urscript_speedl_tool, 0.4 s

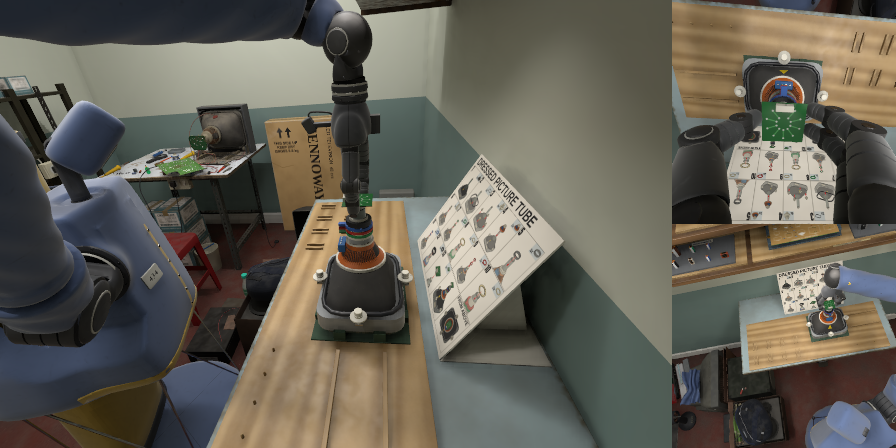R 16 248 566, -1 100 3, 12 -3 99, 56, tips 0 -40 177, 15 38 178, -15 38 178. Base. Camera 522, -4 48 88, 100 8 0

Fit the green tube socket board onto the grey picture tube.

speedl(in_tool([0.002, 0.001, 0.003, 0.00, 0.00, 0.00]), a=5)
rq_move(142)
set_thumb([0.000, -0.013, 0.001])
set_index([0.000, 0.012, 0.001])
set_middle([0.000, 0.012, 0.000])
set_base([0.000, 0.000, 0.000])
